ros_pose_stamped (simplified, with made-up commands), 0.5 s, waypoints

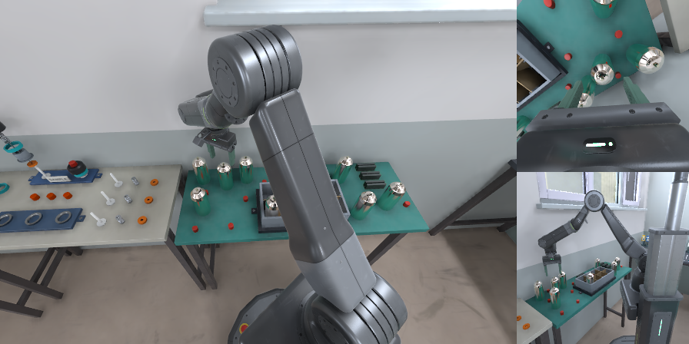R 157 583 163, 0 0 -100, -38 92 0, 74. Base. Camera -119 62 745, 43 50 -75, 76 -65 0
pose: {position: {x: 0.1567, y: 0.5832, z: 0.1627}, orientation: {x: 0.195, y: -0.981, z: 0.001, w: 0.002}}
gripper: {position: 0.0743}
base: {forward: 0.0000, left: 0.0000, turn_left: 0.000}

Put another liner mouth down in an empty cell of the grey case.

pose: {position: {x: 0.1562, y: 0.5816, z: 0.0919}, orientation: {x: 0.195, y: -0.981, z: 0.000, w: -0.001}}
base: {forward: 0.0000, left: -0.0001, turn_left: 0.000}
